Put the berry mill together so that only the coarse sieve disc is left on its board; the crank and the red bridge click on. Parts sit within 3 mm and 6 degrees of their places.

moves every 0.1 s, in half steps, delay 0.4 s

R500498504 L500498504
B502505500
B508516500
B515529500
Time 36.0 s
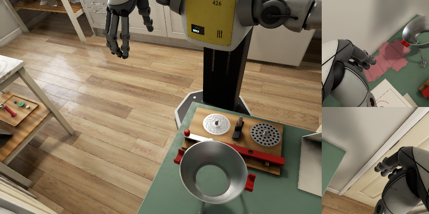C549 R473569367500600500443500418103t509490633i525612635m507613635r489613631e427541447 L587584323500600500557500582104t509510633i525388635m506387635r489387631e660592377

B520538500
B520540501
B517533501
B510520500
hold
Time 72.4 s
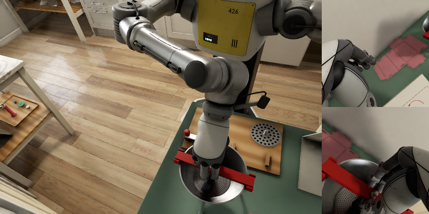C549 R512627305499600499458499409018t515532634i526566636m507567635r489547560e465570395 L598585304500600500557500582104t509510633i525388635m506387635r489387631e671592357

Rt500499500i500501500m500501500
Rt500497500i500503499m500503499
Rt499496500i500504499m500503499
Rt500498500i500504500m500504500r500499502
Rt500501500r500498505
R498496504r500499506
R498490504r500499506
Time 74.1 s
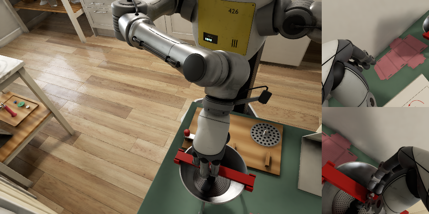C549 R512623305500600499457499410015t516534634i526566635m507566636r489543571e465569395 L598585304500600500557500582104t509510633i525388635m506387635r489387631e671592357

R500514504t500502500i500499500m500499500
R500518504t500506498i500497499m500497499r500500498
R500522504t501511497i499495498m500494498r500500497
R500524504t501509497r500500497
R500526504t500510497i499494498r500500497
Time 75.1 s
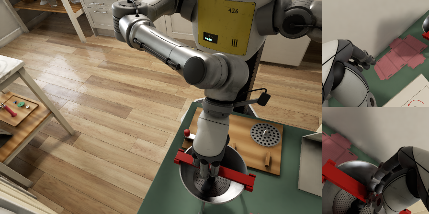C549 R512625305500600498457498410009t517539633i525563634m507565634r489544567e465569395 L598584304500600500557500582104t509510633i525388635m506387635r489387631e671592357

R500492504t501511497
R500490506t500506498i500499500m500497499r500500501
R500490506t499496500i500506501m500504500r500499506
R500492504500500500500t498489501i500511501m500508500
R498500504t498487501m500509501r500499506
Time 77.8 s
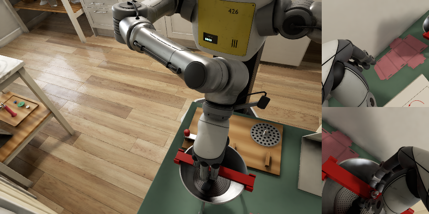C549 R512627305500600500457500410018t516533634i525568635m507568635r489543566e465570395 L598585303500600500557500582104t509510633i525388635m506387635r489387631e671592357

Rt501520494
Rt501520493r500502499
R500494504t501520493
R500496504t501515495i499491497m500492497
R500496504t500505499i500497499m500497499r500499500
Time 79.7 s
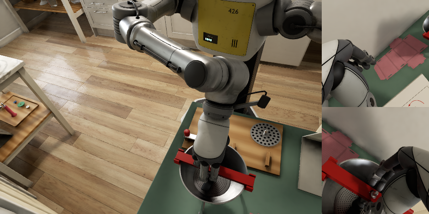C549 R512626306500600500457500410029t515528634i525573636m507574636r489544567e465569395 L598585303500600500557500582104t509510633i525388635m506387635r489387631e671592357

R491464584
R489486602
R489500608502498500500
R491510606e448496533
R491520604502498500500
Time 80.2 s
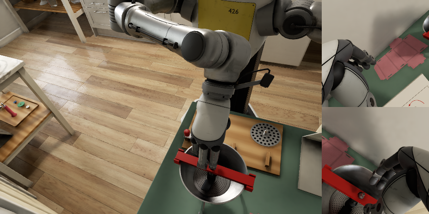C549 R512614311500600499457499410036t514525634i525577636m507577636r489544571e462562398 L599585303500600500557500582104t509510633i525388635m506387635r489387631e671592357

R491542592502496500500
R493566576
R497586550504498500500
R498598526504496500500
R500598510
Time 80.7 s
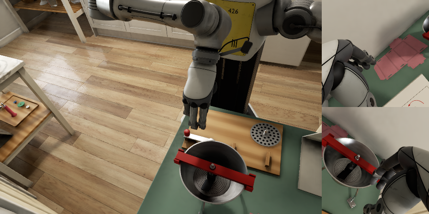C549 R509615341500600498458498409036t514524634i525577636m507577636r489544571e444558410 L598585304500600500557500582104t509510633i525388635m506387635r489387631e671592357

R500592506500498500500
R498570504
R500548504
R500524504
hold
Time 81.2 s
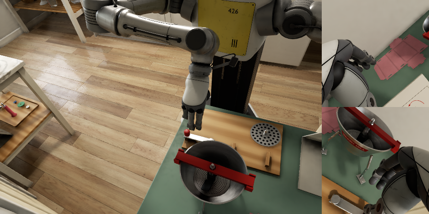C549 R509637349500600500461500408036t514524634i525577636m507577636r489544571e441568409 L598585303500600500557500582104t509510633i525388635m506387635r489387631e671592357

hold
hold
R498516500500498500500
R498536500t500502500i500497500m500497500
R500546500502498500500t500504499i500497499m500497499
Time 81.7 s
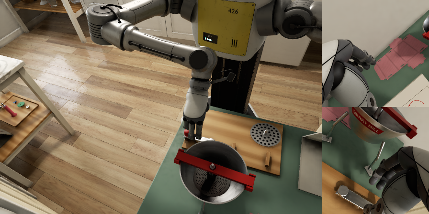C549 R509649349500600499461499408036t514524634i525577636m507577636r489544571e441575407 L598585304500600500557500582104t509510633i525388635m506387635r489387631e671592357

R500544500t501509498i500495499m500495498r500500498
R500534502500498500500t500501500i500499500m500499500r500500501
R500524504i500501501m500501501r500500501
R500512504
Ri500501500m500501500
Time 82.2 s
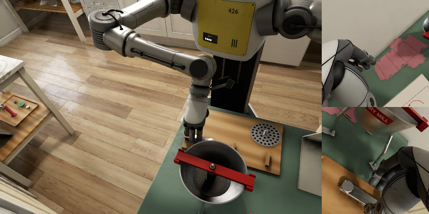C549 R509656349500600500462500407030t515527634i525574635m507574635r489544571e441579406 L598585303500600500557500582104t509510633i525388635m506387635r489387631e671592357

hold
Rt500501501i500497500m500497500
Rt501504500i500495500m500495500
Rt501505500i500494500m500495500
Rt501506500i500494500m500494500
Ri500494500m500495500
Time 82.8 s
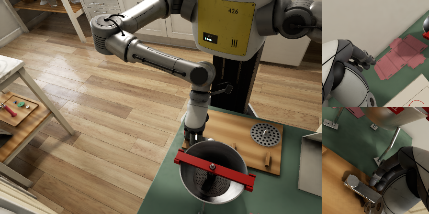C549 R509661349500600500463500407030t515527634i525574636m507574635r489544571e442582405 L598585304500600500557500582104t509510633i525388635m506387635r489387631e671592357

Rt500499500i500499500m500494500
Rt500505499i500497499m500498499
Rt501510497i499496498m500497498r500500497
Rt501513496i499495498
Rt501512497m500496498r500500497
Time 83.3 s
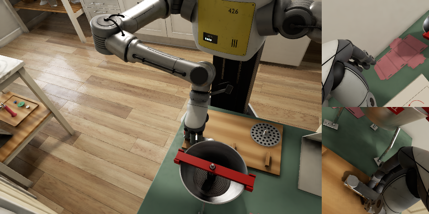C549 R509661349500600500463500407019t515532635i526567636m507567636r489544571e442582405 L598585304500600500557500582104t509510633i525388635m506387635r489387631e671592357

Rt501511497i499494498m499494497r500500497
Rt501511498m499494498r500500497
Rt501511497r500500497
hold
R498486502t501511497r500501497
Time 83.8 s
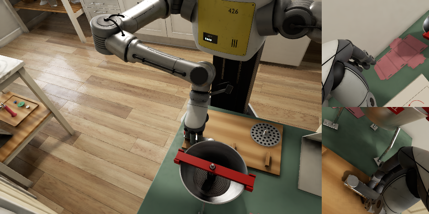C549 R509661349500600500463500407018t516533634i526567635m507567636r489544568e442582405 L598585304500600500557500582104t509510633i525388635m506387635r489387631e671592357

R498470502
R500454502t501511497r500501497
R500440502
R500420504t501511497r500501498
R500404502t501511497r499502499
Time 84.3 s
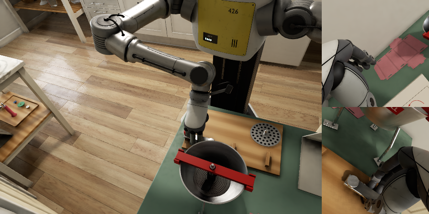C549 R508659349500600500463500407017t516533634i525567635m507567636r489545563e441581406 L598585303500600500557500582104t509510633i525388635m506387635r489387631e671592357

R500394502t501511497
R500392500500502500500t501511497
R500394488t501511497
R502402470500502500500t501511497
R503420446502504500500t500511497
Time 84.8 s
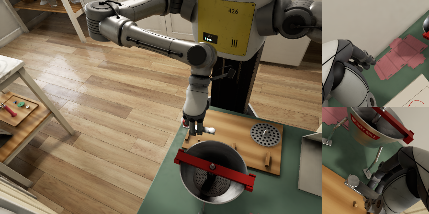C549 R509642349500600500463500407017t516533634i525567635m507566636r489546560e441570408 L598585304500600500557500582104t509510633i525388635m506387635r489387631e671592357

R507440424t500511497i500494499
R509464406500502500500t500511497
R509484398498502500500t500511497
R507496398496502500500t500511497
R507500402496502500500t500511497
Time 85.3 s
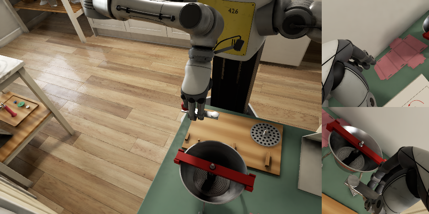C549 R509615340500600501461501408017t516533634i525566635m507566636r488547560e447556409 L598584304500600500557500582104t509510633i525388635m506387635r489387631e671592357

R507506418496504500500t500511497
R505516438t500511497
R501524464t500511497
R500528484t500511497
R498518498t500511497
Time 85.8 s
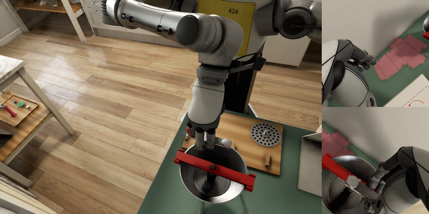C549 R511611313500600502459502409017t516533634i526566636m507567636r488547560e463561398 L598585303500600500557500582104t509510633i525388635m506387635r489387631e671592357

R498506502t500511497
Rt500511497i498494498
Rt500511497
R500500504t500511497
R502506506498500502500t500511497
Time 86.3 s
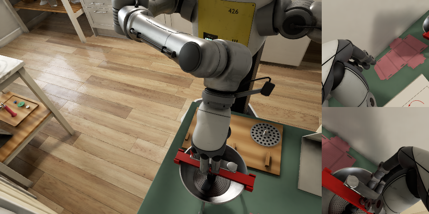C549 R512617305500600501458501409017t516533634i526566636m507567636r488547560e466564396 L598585303500600500557500582104t509510633i525388635m506387635r489387631e671592357

R502512508t500511497
R502516506498502502500t500511497
R500516504t500511497
R500510504500500500500t500511497
Rt500511497
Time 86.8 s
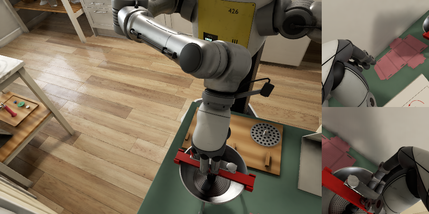C549 R512618305499600500458500409017t516533634i525566636m507566636r488547560e466565396 L598585303500600500557500582104t509510633i525388635m506387635r489387631e671592357

Rt500511497
Rt500511497
R500500502t500508498i500496499m500496498
Rt500503499i500499499m500499499
Rt500499500i500501500m500501500
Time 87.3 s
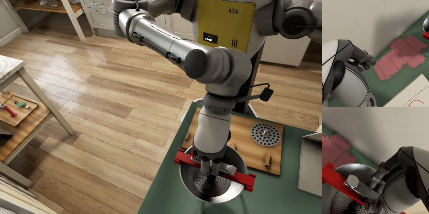C549 R512621305499600499458499409018t516532634i526566636m507566635r488547560e466566395 L598585304500600500557500582104t509510633i525388635m506387635r489387631e671592357

hold
Ri500501500m500501500
Rt500499500i500501500m500501500
Rt500497500i500503500m500503500
hold
Rt500499500i500503500m500503500r500499502
Rt500501500r500498505
R498496504r500499506
R500490504t500501500r501499506
R500484504500502498500t500503500i500497500m500498500r501498506
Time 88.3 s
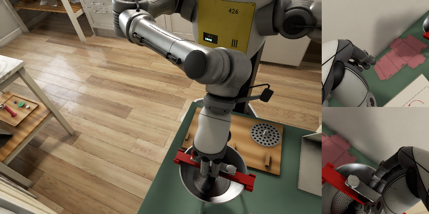C549 R512621305499600499458499409026t515528634i526570636m507570636r488547560e466566395 L598585304500600500557500582104t509510633i525388635m506387635r489387631e671592357

R500486504t501506500i500494500m500495500
R500490506i500494500m500495500
Rt500502499i500498499m500499499r500500501
R500498504t501506499i500496499m500497499r500500499
R500502502t500500499i500499500m500499500r500500501
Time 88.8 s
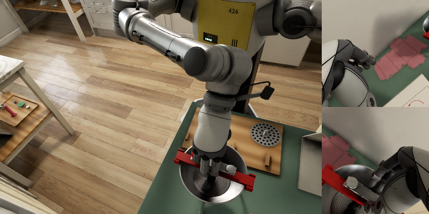C549 R513619306499600499457499410021t515532634i526569636m507569636r489544570e466565395 L598584304500600500557500582104t509510633i525388635m506387635r489387631e671592357

R500504502t500504499i500497500m500497500r500500499
R498506504t500508498i499496499m500496499r500500497
R498510504t501512497i499494498m500494498
R500516504t500510497r500500497
R500524504t500508498r500500497e502524492
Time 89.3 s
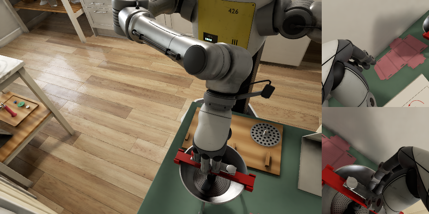C549 R513619306499600499457499410012t516537633i526564635m507566635r489543571e466565396 L598585304500600500557500582104t509510633i525388635m506387635r489387631e671592357

R500528504t500506498i499497499m500496498r500500497
R500534504t500504499i500498500m500497499r500500497
R500536504t500503499r500501497
R500538504504500500500t500504499r500501497
Rt500504499
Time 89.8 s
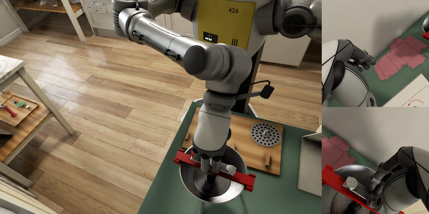C549 R513620306500600498457498410007t517541633i525562634m507565635r489543565e465567395 L598584304500600500557500582104t509510633i525388635m506387635r489387631e671592357

R500536504t500505499m499496499r500501498
R500526504t500505499
R500516504t500505499r499502499
R500506504t500505499m500496499
R500498504t500505499m500497499r500501500
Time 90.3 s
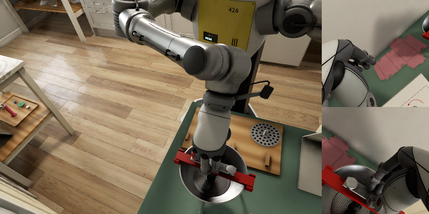C549 R513620306500600498456498410007t517540633i525562634m507565634r489545561e465567395 L599584304500600500557500582104t509510633i525388635m506387635r489387631e671592357

R500496506t499501500i500501500m500500499r500499502
R500494506t499494500i500506500m500504500r500499506
R500496506t498490501i500510501m500507501r500497509
R500500504t498490501r501498508
R500506502
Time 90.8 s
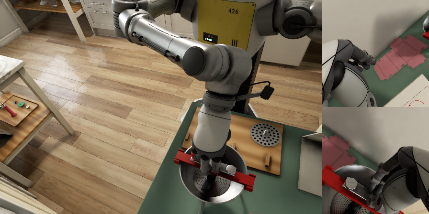C549 R512620306500600500457500410006t517540633i525562635m507564635r489546561e466566395 L598585303500600500557500582104t509510633i525388635m506387635r489387631e671592357

R500508502r500500502
R500508504m500501500
R500506504
hold
hold
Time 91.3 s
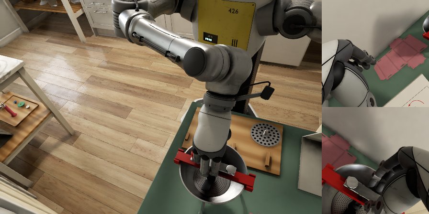C549 R513620306500600500457500410025t515530634i525571636m507571635r490543571e466566395 L598584304500600500557500582104t509510633i525388635m506387635r489387631e671592357

Rt500502500i500497500m500498500
Rt501505500i500494500m500495500
Rt501505500i500494500m500495500
Rt501504500i500499500m500495500
Rt500503499i500497499m500498499
Rt501508498i499494498m500496498r500500498
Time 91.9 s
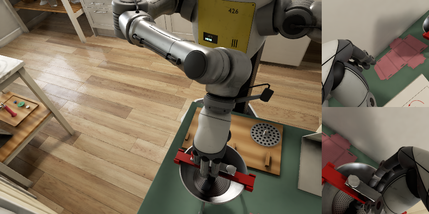C549 R513622306500600500457500410025t515530634i525571636m507572635r489544571e465567395 L598584304500600500557500582104t509510633i525388635m506387635r489387631e671592357

Rt501513496i499491497m500494497r500500497
Rt501514496m500493497r500500497
Rt501514496i499491498m500492497r500500497
R500494504t501514496r500500497
R500490504t501514496r500500497
R500486504t501514496m499493497r500501497
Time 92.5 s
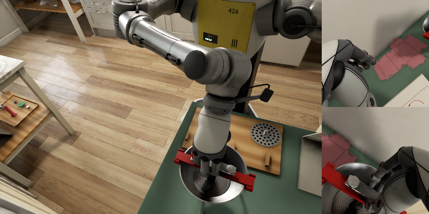C549 R513622306500600500457500410018t516534634i526567636m507568635r489544569e465567395 L598585303500600500557500582104t509510633i525388635m506387635r489387631e671592357

R500486504t501514496i498492497r500501497
R498490504t501514496r500501497
Rt501514495r500501497
Rt501515496
Rt501515496r500501499
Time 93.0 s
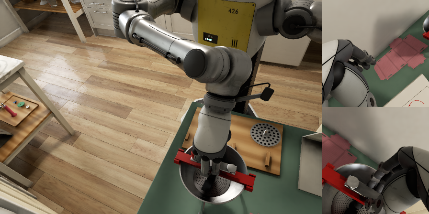C549 R513620306500600500457500410017t516534634i526567636m507568635r489544564e466566395 L598585303500600500557500582104t509510633i525388635m506387635r489387631e671592357

R500498504t501514496r500501499
R500502504t501515496
R500508504t501515496
R500508504t501515496
R500506504t501511497i499494498m500495498
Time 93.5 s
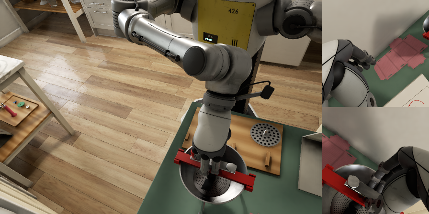C549 R513620306500600500457500410017t516534634i526567636m507567635r489546560e466566395 L598585303500600500557500582104t509510633i525388635m506387635r489387631e671592357

Rt500504499i500498499m500498499
Rt500499500i500501500m500501500
hold
Rt500499500
Rt500499500i500501500m500501500
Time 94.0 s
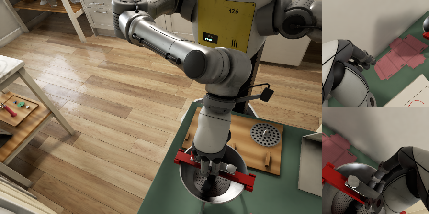C549 R513622306500600500457500410017t516534634i526567636m507568635r489546560e465567395 L598585303500600500557500582104t509510633i525388635m506387635r489387631e671592357

Rt500497500i500503500m500503500
hold
Ri500501500m500501500
hold
R498496502t500499500i500501500m500501500r500498505
R498484502t499496500i500505500m500504500
R500466504t499493500i500508500m500507500r500499506
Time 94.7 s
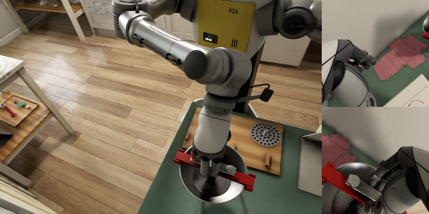C549 R513622306500600500457500410026t515529634i526571636m507572635r489546560e465567395 L598585304500600500557500582104t509510633i525388635m506387635r489387631e671592357

R500448504t499493500i500507500m500507500r500499506
R502432508r500499506
R508422524
R519422542
R531442566
R537464583
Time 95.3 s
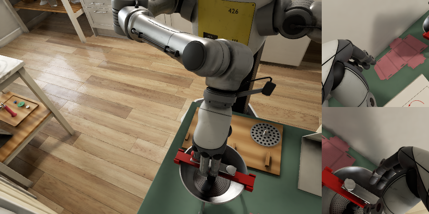C549 R513614306500600500457500410040t514522634i526579636m507579636r489544569e466562396 L598585304500600500557500582104t509510633i525388635m506387635r489387631e671592357

R539478587
R537484581
R529488564
R521492546
R510496524
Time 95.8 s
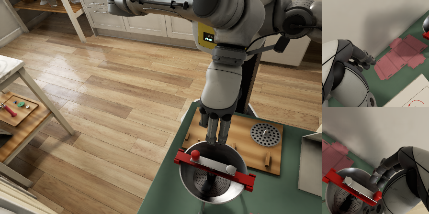C549 R520599321500600499457499410042t514521634i526580636m507580636r489543571e464551402 L598584304500600500557500582104t509510633i525388635m506387635r489387631e671592357

R502498510
R500498504
hold
hold
hold
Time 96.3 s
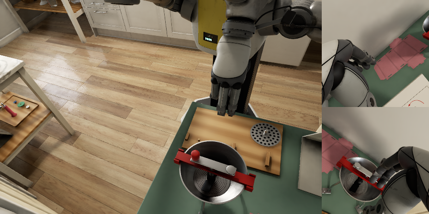C549 R526597333499600499457499410042t514521634i526580636m507580636r489543571e463547404 L598585304500600500557500582104t509510633i525388635m506387635r489387631e671592357

hold
hold
hold
hold
hold
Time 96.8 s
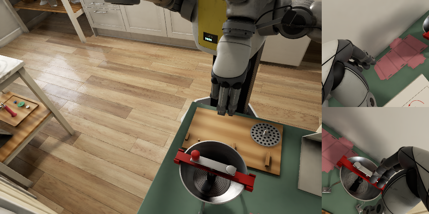C549 R526597333500600500457500410042t514521634i526580636m507580636r489543571e463547404 L598584304500600500557500582104t509510633i525388635m506387635r489387631e671592357

hold
hold
hold
hold
hold
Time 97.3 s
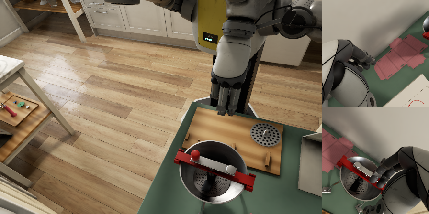C549 R526597333500600500457500410042t514521634i526580636m507580636r489543571e463547404 L598585304500600500557500582104t509510633i525388635m506387635r489387631e671592357

done
